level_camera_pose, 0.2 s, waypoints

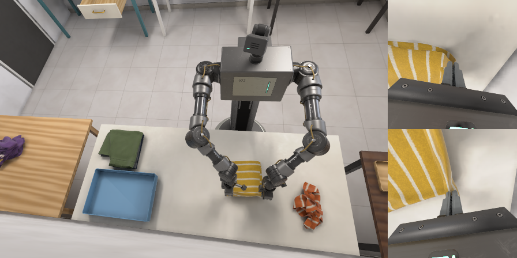R 52 1385 218, 4 98 -20, -12 -19 -97, 2. L 248 1384 196, -9 98 -19, -10 -19 -98, 3. Base. Camera 2270, -11 90 43, 99 12 0
R513846305504598480488481403002 L562846299491598481490481402003 B500500500

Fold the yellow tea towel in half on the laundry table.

R513842308506599484488485402003 L563842303492599486491485402003
